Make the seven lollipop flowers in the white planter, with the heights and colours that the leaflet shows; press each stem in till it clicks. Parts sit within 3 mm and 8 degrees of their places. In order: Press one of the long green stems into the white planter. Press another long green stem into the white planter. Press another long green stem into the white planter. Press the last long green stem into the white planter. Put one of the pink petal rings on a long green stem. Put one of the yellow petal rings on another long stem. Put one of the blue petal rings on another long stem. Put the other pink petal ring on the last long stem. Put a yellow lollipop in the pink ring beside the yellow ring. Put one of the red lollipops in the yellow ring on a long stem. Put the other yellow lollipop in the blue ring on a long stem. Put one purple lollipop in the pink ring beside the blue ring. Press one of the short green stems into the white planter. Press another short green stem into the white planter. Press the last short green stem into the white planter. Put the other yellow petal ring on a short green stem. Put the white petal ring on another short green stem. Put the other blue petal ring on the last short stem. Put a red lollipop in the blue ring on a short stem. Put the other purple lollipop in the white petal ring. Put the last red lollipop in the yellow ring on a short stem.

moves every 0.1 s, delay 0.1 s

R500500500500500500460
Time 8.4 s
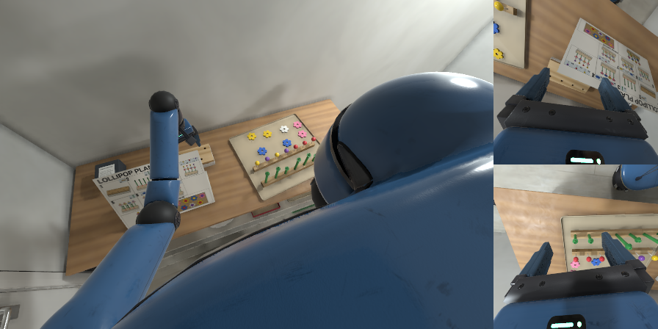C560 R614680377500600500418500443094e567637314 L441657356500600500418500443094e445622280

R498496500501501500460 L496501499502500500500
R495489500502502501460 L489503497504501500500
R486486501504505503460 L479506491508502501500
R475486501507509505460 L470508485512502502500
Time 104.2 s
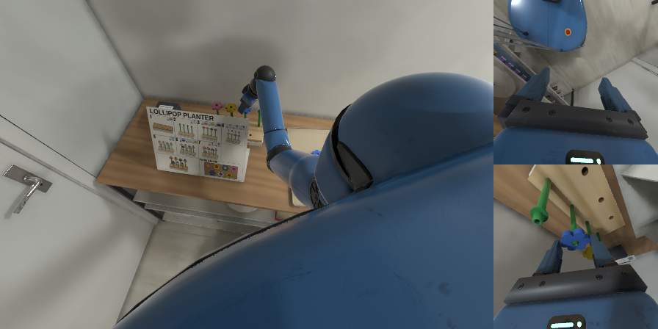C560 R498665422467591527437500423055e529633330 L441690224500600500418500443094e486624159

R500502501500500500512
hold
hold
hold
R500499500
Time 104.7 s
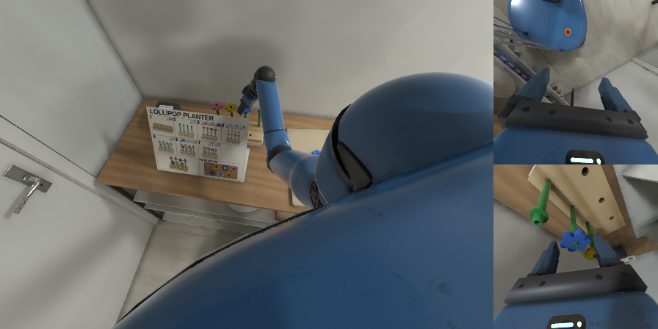C560 R498666422467591527437500423067e529633329 L441690224500600500418500443094e486624158

R500493499
R501487499
R508482499500502500500
R517480498500505501500
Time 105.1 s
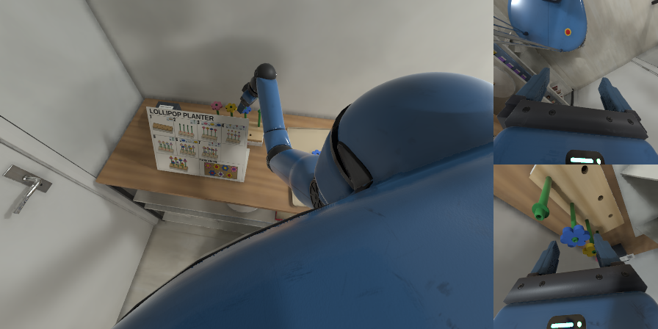C560 R499661422468591528436501423067e529632330 L441690224500600500418500443094e486624159

R532482496500509501500
R547487493501512501500
R558492492502515502500
R563498491502517502500
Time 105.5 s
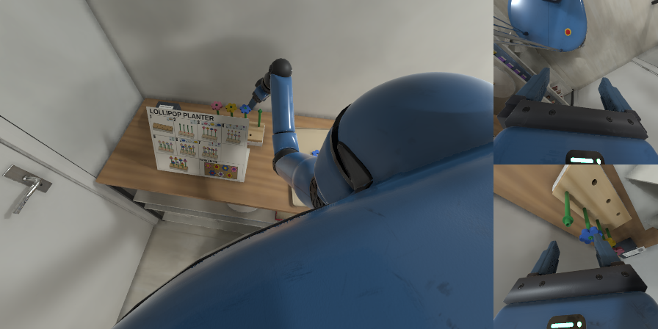C560 R518655419471589535423500436067e536636326 L441690224500600500418500443094e486624159

R565503491502517501500
R565506491502517501500
R564509491502518501500
R564512491502518501500
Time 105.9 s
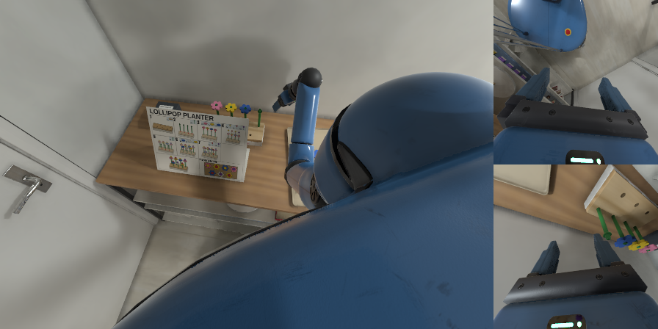C560 R547657415480587544409500459067e545640318 L441690224500600500418500443094e486624159

R564513491502517500500
R564513490502517500500
R565513490502518500500
R565513490503518500500
